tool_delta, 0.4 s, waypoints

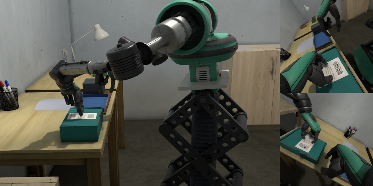R -157 382 1426, 4 98 -20, -100 3 -2, 18, tips 15 24 125, 15 70 125, 7 43 75, -10 40 66, -21 39 60. L -246 434 1300, 21 98 -1, 8 -3 -100, 24, tips 15 -20 124, 15 -74 125, 6 -43 75, -10 -40 66, -22 -39 59. Base. Camera 520, 0 27 96, 100 2 0

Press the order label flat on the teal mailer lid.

R500500500500500500499t500500500i500499500m500500500r500500500l500500500 L498494510510500501499t500500500i500501500m500500500r500499500l500500500 B500500500
